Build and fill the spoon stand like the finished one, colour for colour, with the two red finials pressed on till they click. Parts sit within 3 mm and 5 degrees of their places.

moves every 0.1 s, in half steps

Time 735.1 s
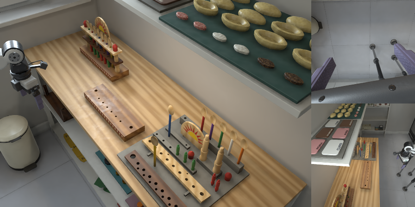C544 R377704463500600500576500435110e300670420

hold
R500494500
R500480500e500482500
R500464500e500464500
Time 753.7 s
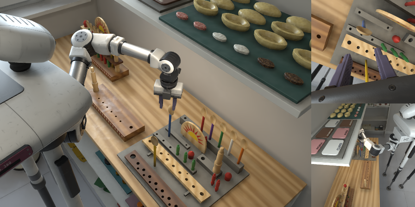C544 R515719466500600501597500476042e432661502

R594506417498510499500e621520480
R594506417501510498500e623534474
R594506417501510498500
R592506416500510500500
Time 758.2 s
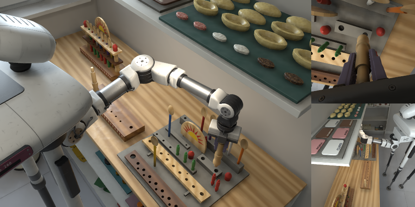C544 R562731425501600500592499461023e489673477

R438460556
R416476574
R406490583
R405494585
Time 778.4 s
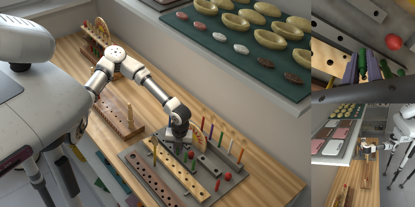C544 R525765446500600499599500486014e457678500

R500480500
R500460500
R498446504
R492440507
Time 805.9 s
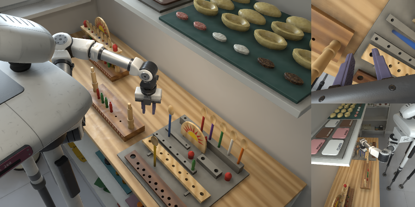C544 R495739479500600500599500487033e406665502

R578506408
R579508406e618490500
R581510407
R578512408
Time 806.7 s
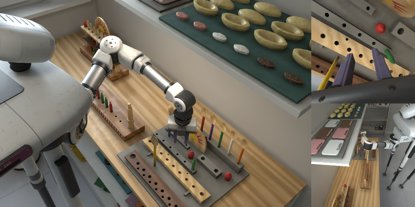C544 R528744441500600500599500487033e456665497

R566518420
R556520433
R542520451
R528516467
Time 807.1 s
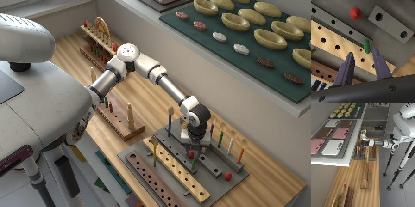C544 R539748428500600500599500487033e473669489

R514510482
hold
hold
hold
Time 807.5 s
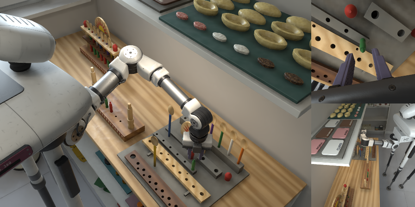C544 R540749427501600500599499487033e476670487

R499514502499500502500
R499532502
R500550500
R500560500
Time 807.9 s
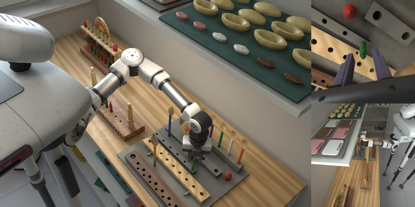C544 R540756427500600500599500487033e477673487

R500556500
R500544500
R500528500
R500516500
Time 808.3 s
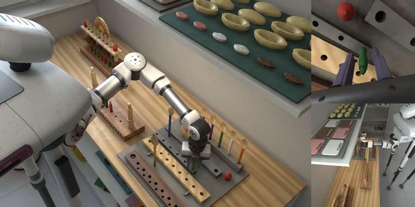C544 R540765427500600500599500487033e479678487

R500506500
hold
R500500500500500500467
R500500500
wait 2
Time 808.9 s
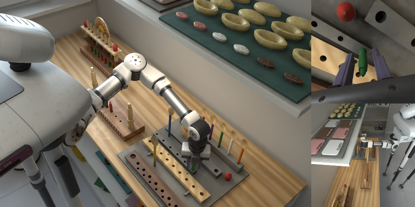C544 R540765427500600500599500487032e479678487

hold
hold
hold
hold
R500480500
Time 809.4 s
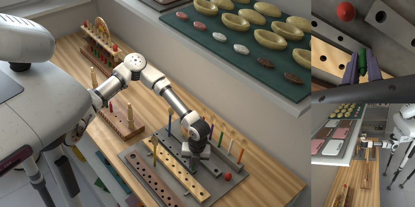C544 R540765427500600500599500487014e479678487

R499460502
R496446505
R490444513
R473448532500498500500
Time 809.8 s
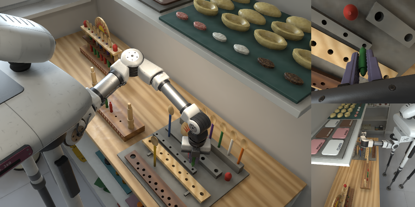C544 R539755428500600500599500487014e476673488

R451454555500496500500
R432460575500494500500
R420466585500494500500
R415470587499492502500
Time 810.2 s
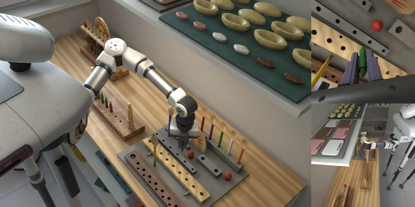C544 R526746442501600500600499490014e457666497

R414472589499492502500e377494539
R418472590500492500500e372514537
R419474593500490500500e373512524
R420480596501490503500e373504514
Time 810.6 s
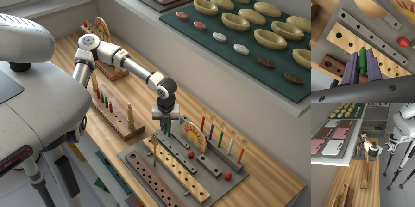C544 R509741461501600499600499497014e430667504

R421488598501490503500e377498502
R423500599502490501500
R423510599500490500500
R421518598500490500500
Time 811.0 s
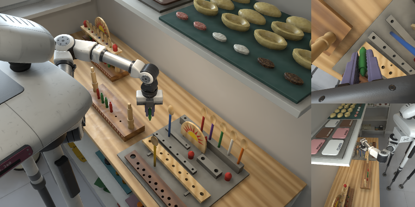C544 R492740481500600500600500504014e405668503

R417526592502492501500
R404534569502492501500
R394540540502492501500
R399542514500494500500
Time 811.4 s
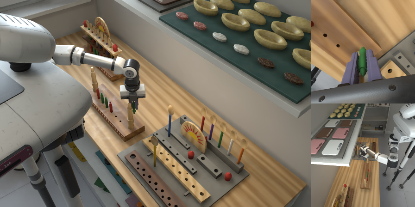C544 R472747496501600500599499510014e382672496

R416542497499496502500
R439538490
R461528489500498500500
R482516492500498500500
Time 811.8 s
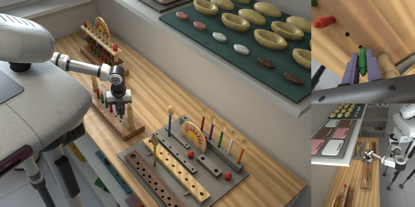C544 R458754494500600500599500512014e370675489

hold
hold
hold
R500504500
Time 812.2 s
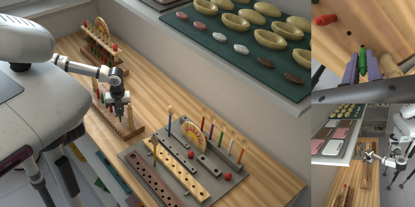C544 R458755494500600500599500513014e370675489

R498510499
R500514500
R499514502
R499516502
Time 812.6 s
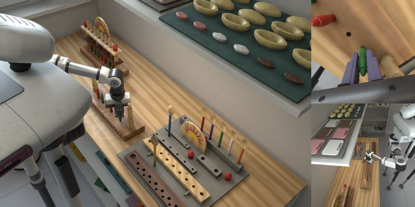C544 R457758494500600500599500513014e370676490

R500516500
R500516500
R500516500
hold
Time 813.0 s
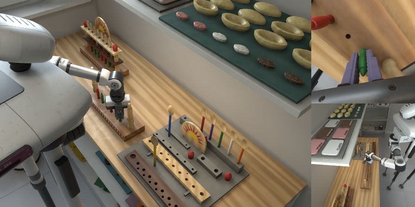C544 R457761494500600500599500513014e370678490

hold
hold
R500500500500500500512
hold
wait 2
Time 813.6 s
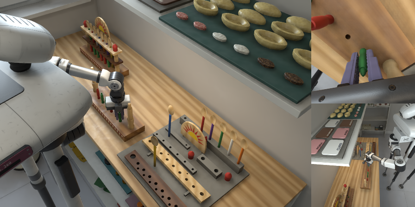C544 R457761494500600500599500513022e370678490

hold
hold
R500490500
R501470498
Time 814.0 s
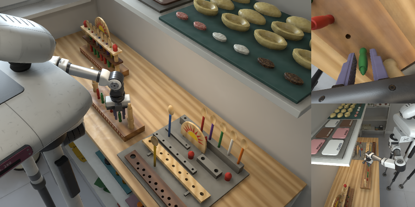C544 R457760494500600500599500513026e370678490

R500450500
R500438500
R504430502
R513426501500498500500
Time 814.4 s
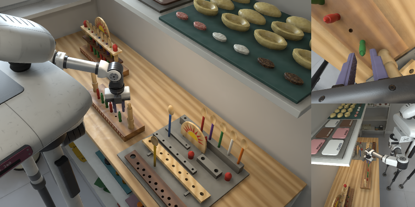C544 R458746494500600500599500513026e369671488

R534426502500494500503
R568432504500492500500
R595442503500490500500
R609450496500486500500
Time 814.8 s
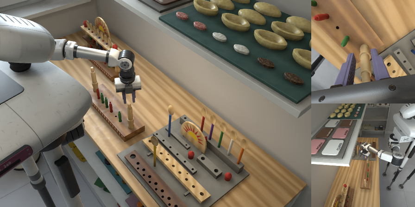C544 R473733495500600500598500519029e380664493

R611456486500484500500e610504549
R612458475500484500500e612510543
R611464468500484500500e614494529
R610464464501482498500e615502523
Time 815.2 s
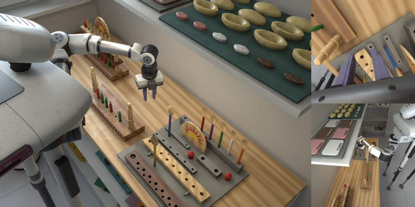C544 R497724489500600500595500531029e404663501

R608466460501480498500e615508516
R608468460501480498500e617496504
R611474458500482500500
R612482456500482500500
